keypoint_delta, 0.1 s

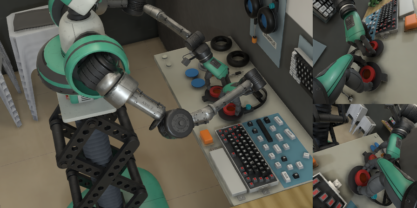R 178 1218 1320, 1 100 0, -56 0 83, 51, tips 15 14 124, 24 79 125, 7 80 125, -10 40 61, -21 39 55. L 137 1217 1429, 0 100 0, -84 0 55, 52, tips 16 -12 124, 24 -79 126, 6 -79 125, -10 -43 56, -22 -42 51. Base. Camera 1249, -6 66 75, 100 9 0

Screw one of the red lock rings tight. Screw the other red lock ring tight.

R500500500468501501532501495t502522496i499489499m500487497r500500498l500500499 L500500500512500491487500508t500492499i499505499m500505499r500500500l501501501 B500500500
